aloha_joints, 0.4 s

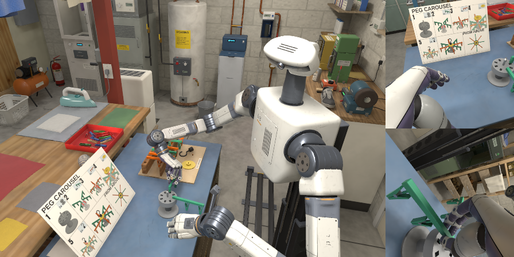R joints 25 43 -29 90 93 -100 -134, 438 -229 130, 20 41 -89, -88 47 1, 5, tips 15 36 124, 23 57 125, 6 56 125, -10 42 56, -22 42 51. L joints 10 41 -19 127 58 -69 30, 427 122 228, -18 -47 -87, -93 36 1, 96, tips 15 12 123, 21 -106 124, 4 -106 125, -13 -107 122, -28 -104 102. Torso joints 878. Base. Camera 559 777 1016, -18 -84 -51, -98 21 1
[0.170, 0.720, -0.334, 2.209, 1.015, -1.200, 0.518, 1.00, 0.015, 0.012, 0.123, 0.021, -0.106, 0.124, 0.004, -0.106, 0.125, -0.013, -0.107, 0.122, -0.028, -0.104, 0.102, 0.431, 0.744, -0.514, 1.573, 1.626, -1.737, -2.340, 0.06, 0.015, 0.036, 0.124, 0.023, 0.057, 0.125, 0.006, 0.056, 0.125, -0.010, 0.042, 0.056, -0.022, 0.042, 0.051, 0.878, 0.000, 0.000, 0.000]

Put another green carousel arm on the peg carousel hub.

[0.170, 0.720, -0.334, 2.208, 1.015, -1.200, 0.518, 1.00, 0.015, 0.012, 0.123, 0.021, -0.106, 0.124, 0.004, -0.106, 0.125, -0.013, -0.107, 0.122, -0.028, -0.104, 0.102, 0.430, 0.735, -0.526, 1.551, 1.609, -1.733, -2.375, 0.00, 0.016, 0.048, 0.120, 0.023, 0.052, 0.123, 0.005, 0.050, 0.122, -0.010, 0.043, 0.056, -0.021, 0.041, 0.051, 0.878, 0.000, 0.000, 0.000]
